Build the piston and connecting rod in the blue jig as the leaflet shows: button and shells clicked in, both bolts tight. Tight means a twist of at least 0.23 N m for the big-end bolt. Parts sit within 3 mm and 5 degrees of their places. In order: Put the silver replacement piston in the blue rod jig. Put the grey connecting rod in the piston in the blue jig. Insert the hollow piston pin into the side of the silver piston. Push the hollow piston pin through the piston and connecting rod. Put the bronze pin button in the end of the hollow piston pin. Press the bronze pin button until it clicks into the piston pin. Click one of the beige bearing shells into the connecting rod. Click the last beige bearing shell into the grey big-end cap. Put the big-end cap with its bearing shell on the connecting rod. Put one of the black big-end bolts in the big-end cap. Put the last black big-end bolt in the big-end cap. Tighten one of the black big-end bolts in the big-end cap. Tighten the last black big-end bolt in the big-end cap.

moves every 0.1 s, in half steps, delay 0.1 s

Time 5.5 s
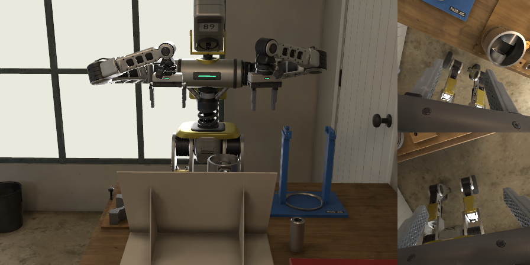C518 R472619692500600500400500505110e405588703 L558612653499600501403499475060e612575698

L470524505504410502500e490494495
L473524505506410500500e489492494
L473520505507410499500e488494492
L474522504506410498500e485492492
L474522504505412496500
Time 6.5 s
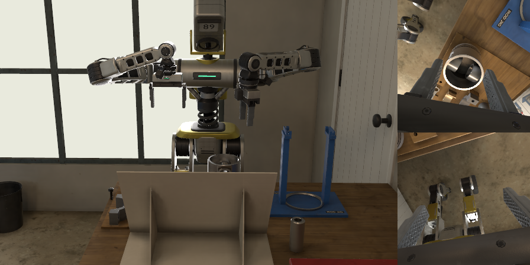C518 R472619691500600500400500505110e405588703 L543624656497600506537507407060e605573693

L477522501502410493500
L477522501502410493500
L479522503502410493500
L479524503500412494500
L477524501500412494500
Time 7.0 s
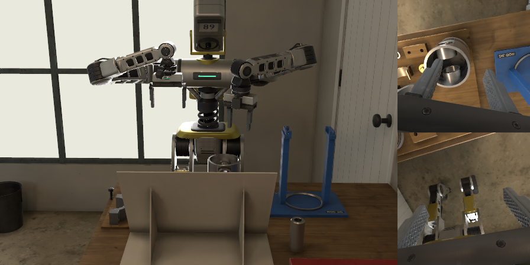C518 R472619691500600500400500505110e405588703 L537630657498600507594504467060e599570691

L477524501500410494500e480488496
L479524500499410496500e482484497
L479524503499410496500e482486497
L480524501499410496500e480488496
L480526501499410496500e478490496
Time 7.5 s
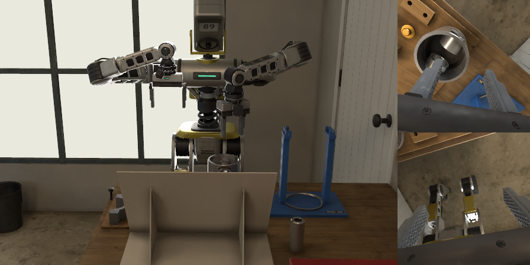C518 R472619692500600500400500505110e405588703 L531637657498600505587499549060e594567690

L480524501497410497500e476488497
L480524501497410497500e473486497
L481524503497412497500
L486530502497424497500
L490538501497442497500
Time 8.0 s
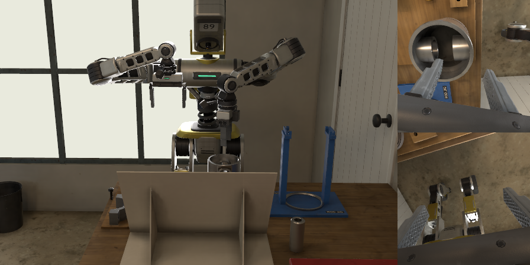C518 R472619692500600500400500505110e405588703 L526644658499600501523499597060e587564689

L493538501499466498500
L497530500
L500518500500498500500
hold
hold
